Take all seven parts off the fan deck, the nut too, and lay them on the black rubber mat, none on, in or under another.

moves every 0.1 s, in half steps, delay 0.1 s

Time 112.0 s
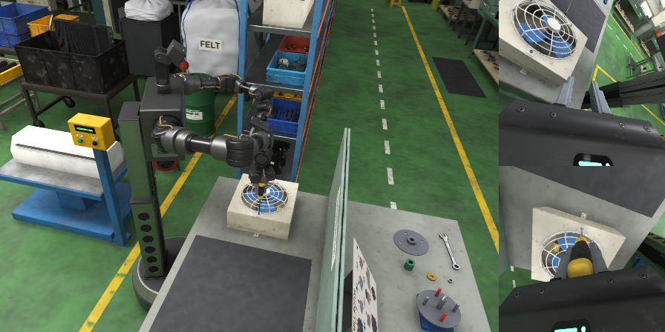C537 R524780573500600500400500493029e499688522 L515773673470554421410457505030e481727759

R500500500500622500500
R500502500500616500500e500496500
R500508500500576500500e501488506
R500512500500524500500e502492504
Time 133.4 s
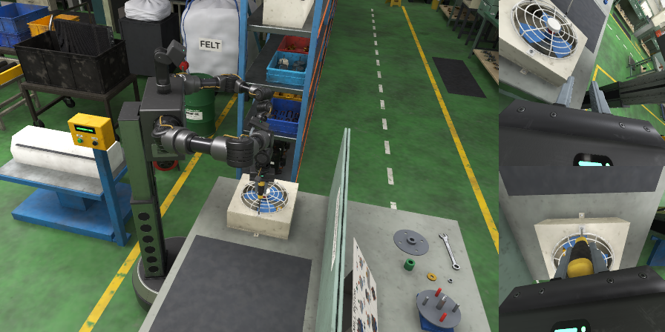C537 R524779573500600500403500525029e499688522 L515773673470554421410457505030e481727759

R500502500500598500500
R500510502500554500500
R498514500500492500500
R500510500500430500500e502498502
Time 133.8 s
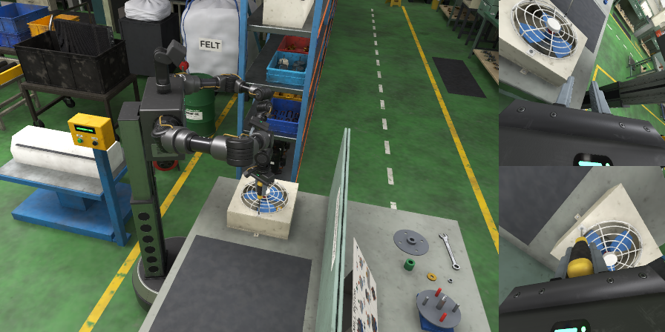C537 R524780573500600500427500569029e499688523 L515773673470554421410457505030e481727759

R498508500500390500500e500492502
R500508500500378500500e500494502
R500508498500376500500e500502500
R500510498500374500500
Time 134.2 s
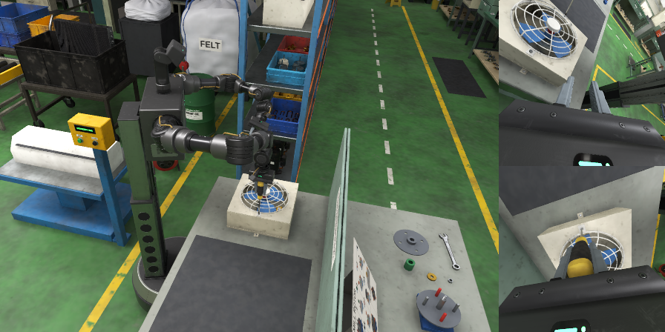C537 R524780573500600500400500508029e499686523 L515773673470554421410457505030e481727759

R500510498502374500500
R500508498500374500500
R500510498500374500500e500494502
R500510498500374500500e500490504
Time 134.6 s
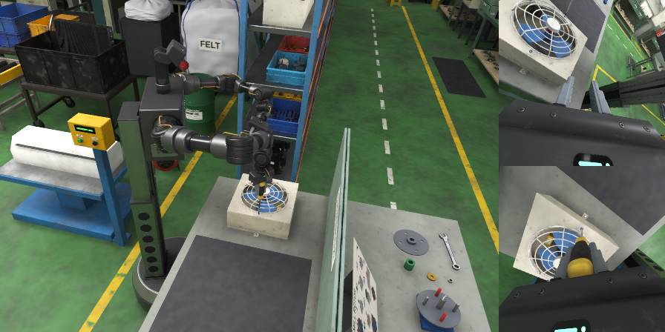C537 R524780573500600500428500430029e499685524 L515773673470554421410457505030e481727759

R500510498500374500500e500492502
R500510496500374500500e500494502
R500510496502374500500e500494504
R500510496502376500500e500496504
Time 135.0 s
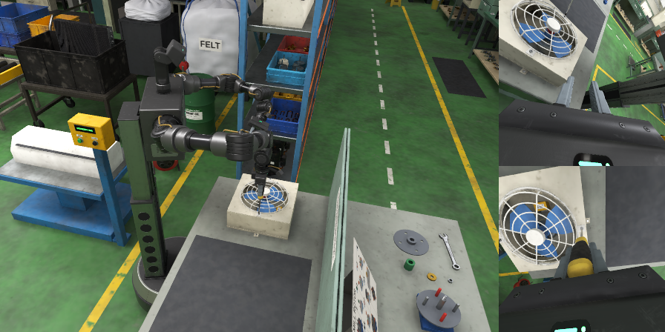C537 R524780573500600500517500401029e498683524 L515773673470554421410457505030e481727759

R502510498500374500500e501512494
R502510498500374500500e502516496
R502508498500376500500
R502508498500374500500
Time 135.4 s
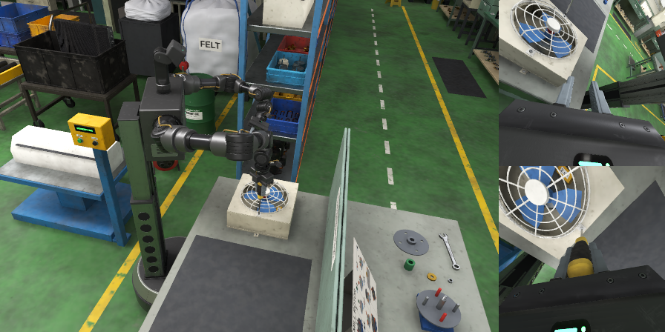C537 R524780572500600500579500439029e498683524 L515773673470554421410457505030e481727759

R502508498500374500500
R502508498502374500500
R502508498502374500500
R502508500500374500500
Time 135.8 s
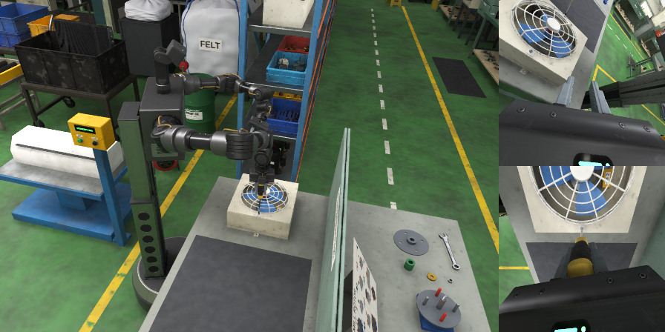C537 R524780572500600500598500520029e498683524 L515773673470554421410457505030e481727759

R500508500500400500500
R500508500500446500500
hold
hold
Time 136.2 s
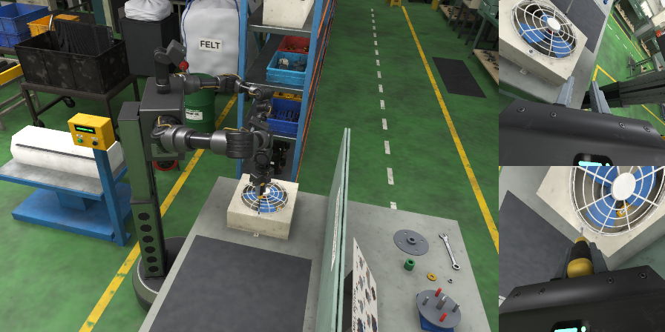C537 R524780573500600500573500569029e499682525 L515773673470554421410457505030e481727759

hold
R500480498
R500450500502500500500
R501418508504516502500
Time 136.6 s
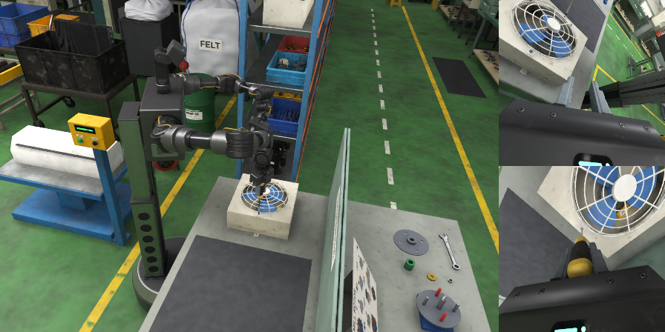C537 R524778572500600500573500569029e497679524 L515773673470554421410457505030e481727759

R498412516505536505500
R500436530511566507500e486472498
R503474539515590512500e498500498
R507500543516602516500e507522495
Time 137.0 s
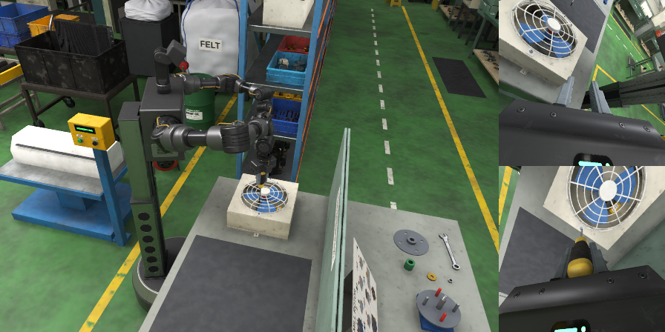C537 R524763577497600506591500542029e494674524 L515773673470554421410457505030e481727759

R509508543516606520500e507532489
R509508545516606522500e507534491
R506506547515606526500e507534491
R505504547515604530500e507534493
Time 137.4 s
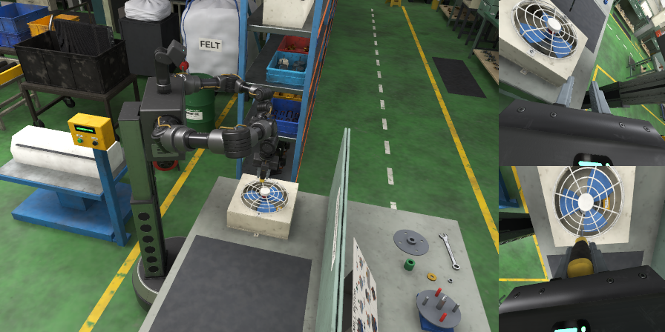C537 R526765585493598521595513471029e496681522 L516773673470554421410457505030e481727759

R503504547514606534500e505536491
R505506545512602538500
R507506545511600542500
R507506545511600546500
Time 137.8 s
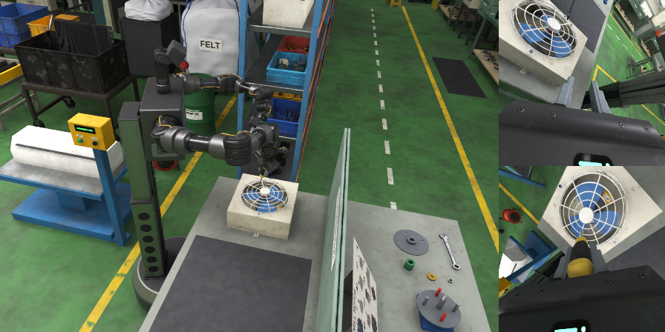C537 R527766595490593536547536419029e498688521 L515773673470554421410457505030e481727759

R505506545508598549500
R505504547508596553500
R505504547507594557500e508538501
R507506545507592559500e506538501
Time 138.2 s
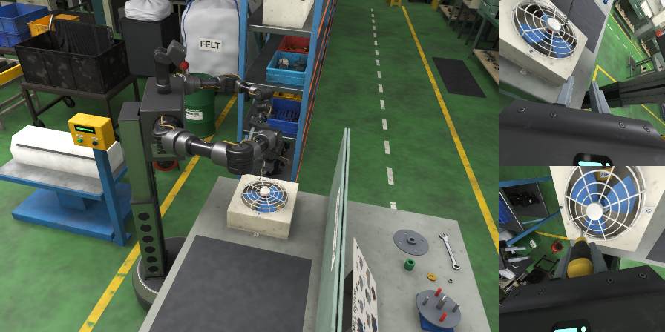C537 R528767604487586549473544415029e499697521 L515773673470554421410457505030e481727759

R507506543507590563500
R505504545506586567500
R505502545506584571500
R505504545503582573500
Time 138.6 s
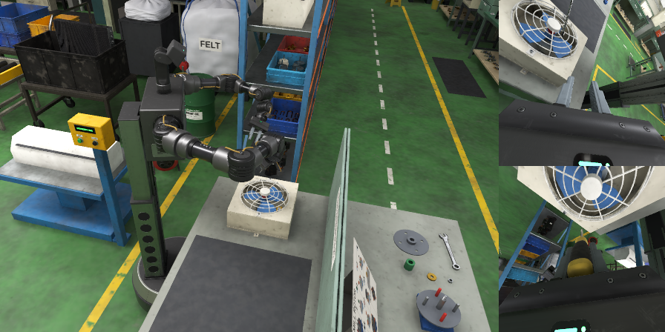C537 R530768613484577562415521452029e501706522 L515773673470554421410457505030e481727759

R507504545503580577500
R507504545503576579500e503548510
R507504543502572581500e501546510
R505504543502570585500
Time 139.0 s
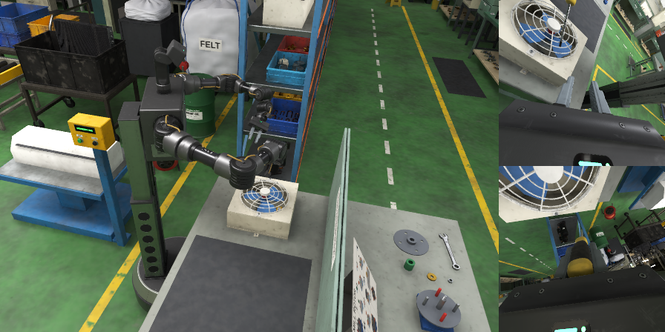C537 R531769622482567572405470504029e502716524 L515773673470554421410457505030e481727759

R505502543502568589500
R505502543502564589500
R507502543502560589500 L502498496
R506502537501550579500 L514494482
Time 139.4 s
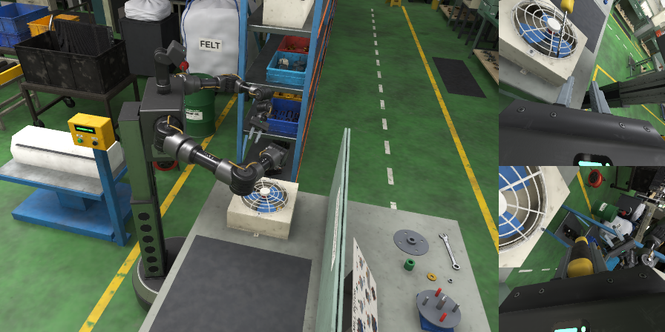C537 R533770632481553583457420541029e502727527 L515773673470554421410457505030e481727759

R505502529501540563500 L529488461502502498500
R502502514502522534500 L546480437504504498500
R502502504 L558476420504504498500
R500500496500502502500 L554486418
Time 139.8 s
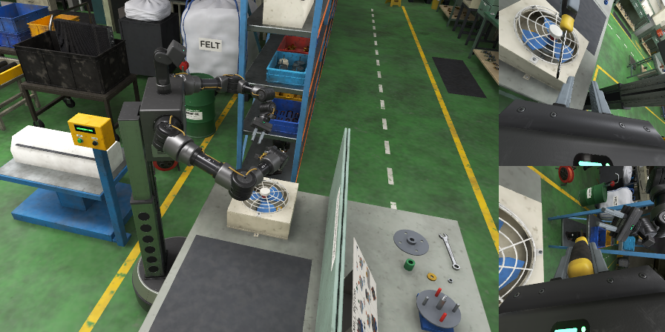C537 R533770636482547587490412546029e501733529 L522770665469555423410457506030e490723746

L543502423502502498500
L527520439
L514528453
L506532468
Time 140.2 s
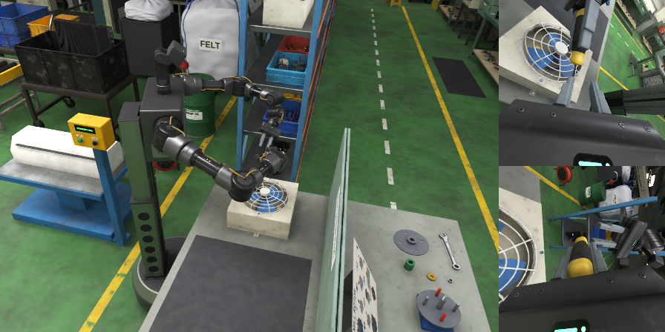C537 R533770635482547586491412546029e501733529 L530772650468556424410457507030e496721732

L505530478
L503518488
L500506496
hold
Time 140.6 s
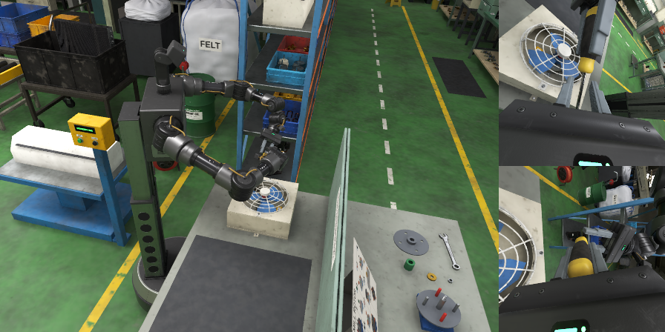C537 R533770636482547586490412546029e501733529 L531776646468556424410458506030e497724728

hold
hold
hold
L500500500500500500470
